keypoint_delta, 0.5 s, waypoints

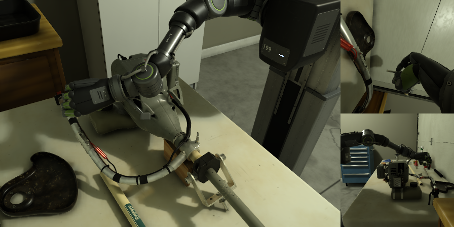R -238 445 568, -75 50 44, -60 -20 -78, 0, tips 18 39 97, 22 57 96, 6 50 65, -12 47 59, -26 45 54. Camera 639, 2 62 78, 100 -3 0

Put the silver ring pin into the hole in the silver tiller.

R509557502486480498487477497t500502499i501496498m500500499r500500500l500500499
